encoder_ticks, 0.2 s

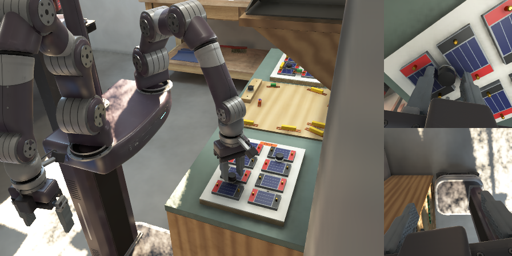R joints 80 -5 28 129 1 29 -1, 101 -423 158, 0 1 -100, -99 -17 0, 94. L joints -30 30 31 86 0 32 165, 420 -16 63, 1 0 -100, 70 71 1, 40. Torso joints 730. Base. Camera 680 -792 782, -37 75 -56, 91 40 -7
2962,1986,2372,3510,2054,2376,2041,94,1711,2389,2406,3026,2046,2412,3930,40,730,0,0,2048

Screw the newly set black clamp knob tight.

2962,1986,2372,3510,2054,2376,2041,94,1712,2390,2405,3025,2050,2414,3925,40,730,0,0,2048
